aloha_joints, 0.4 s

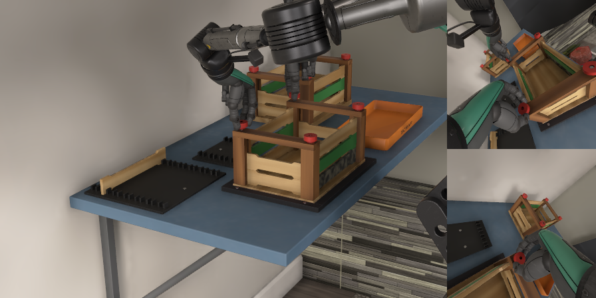R joints 77 26 -95 89 46 -98 121, 520 -127 158, -1 0 -100, 56 -83 0, 19, tips 17 30 124, 23 63 125, 6 64 125, -9 40 61, -20 39 55. L joints 75 40 -89 74 114 -59 -67, 520 123 158, 0 1 -100, -3 100 1, 18, tips 15 -30 124, 24 -64 125, 6 -63 125, -10 -40 61, -21 -40 55. Torso joints 354. Base. Camera -285 1435 667, 51 -79 -35, -84 -54 -3
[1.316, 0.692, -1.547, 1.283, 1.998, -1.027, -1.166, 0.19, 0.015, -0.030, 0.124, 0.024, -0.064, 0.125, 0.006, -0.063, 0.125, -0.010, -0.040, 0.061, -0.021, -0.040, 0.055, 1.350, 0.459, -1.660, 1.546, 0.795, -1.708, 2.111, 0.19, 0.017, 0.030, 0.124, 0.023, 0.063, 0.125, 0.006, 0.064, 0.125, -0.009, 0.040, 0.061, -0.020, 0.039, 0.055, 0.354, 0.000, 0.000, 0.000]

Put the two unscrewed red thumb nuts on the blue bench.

[1.428, 0.849, -1.749, 1.636, 1.486, -0.624, -0.095, 0.04, 0.018, -0.052, 0.116, 0.022, -0.052, 0.122, 0.005, -0.053, 0.120, -0.010, -0.041, 0.057, -0.021, -0.041, 0.052, 1.416, 0.683, -1.759, 1.777, 0.698, -1.289, 1.642, 0.04, 0.017, 0.052, 0.117, 0.022, 0.053, 0.122, 0.006, 0.053, 0.121, -0.009, 0.041, 0.057, -0.021, 0.040, 0.052, 0.353, 0.000, 0.000, 0.000]
